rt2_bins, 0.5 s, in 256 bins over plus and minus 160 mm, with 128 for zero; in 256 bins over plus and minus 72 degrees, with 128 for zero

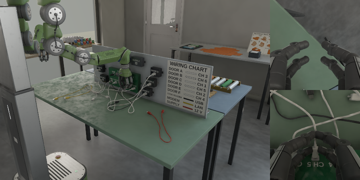R 514 -315 80, 4 0 -100, -5 100 0, 0, tips 19 -4 146, 18 5 146, -18 12 146, -18 -12 146. L 347 503 186, 1 -1 -100, 72 69 0, 24, tips 19 20 147, 18 -20 147, -18 -20 147, -18 21 147. Base. Camera -580 -1345 665, 70 60 -37, 65 -76 0

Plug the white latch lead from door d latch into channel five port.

0 133 128 128 128 126 128 255 128 128 128 128 128 128 128 128 128 128 128 128 127 128 128 128 128 128 206 128 128 128 128 128 128 128 128 128 128 128 128 128 128 128
